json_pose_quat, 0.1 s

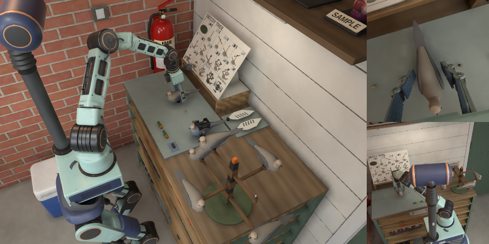R 544 311 61, 21 0 -98, 0 -100 0, 68. Base. Camera 35 -785 1092, 30 63 -72, 90 -43 0
{"arm": {"position": [0.544, 0.311, 0.061], "rotation": [0.001, -0.994, 0.000, -0.105], "gripper": 0.068}, "base": [0.000, 0.000, 0.000]}

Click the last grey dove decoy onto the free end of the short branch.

{"arm": {"gripper": 0.028}}
